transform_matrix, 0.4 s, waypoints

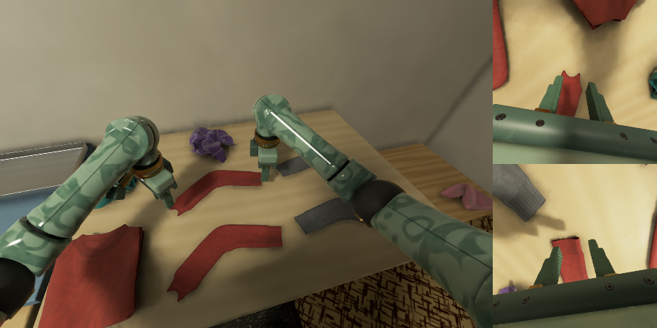R 577 -185 847, 3 0 -100, -96 27 -3, 42. L 541 104 860, 4 1 -100, 80 60 3, 37. Base. Head -15 45. Camera 169 -21 1317, 68 -18 -71, -26 -97 0
right matrix: -0.268 -0.963 0.034 0.577 -0.963 0.268 0.003 -0.185 -0.012 -0.032 -0.999 0.847; gripper: 0.042
left matrix: -0.595 0.803 0.038 0.541 0.803 0.595 0.006 0.104 -0.017 0.034 -0.999 0.860; gripper: 0.037
base: 0.000 0.000 0.000
head: -0.260 0.787

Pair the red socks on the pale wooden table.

right matrix: -0.269 -0.963 -0.007 0.602 -0.963 0.269 0.003 -0.166 -0.001 0.007 -1.000 0.836; gripper: 0.036
left matrix: -0.599 0.801 -0.001 0.561 0.801 0.599 0.002 0.071 0.002 0.000 -1.000 0.837
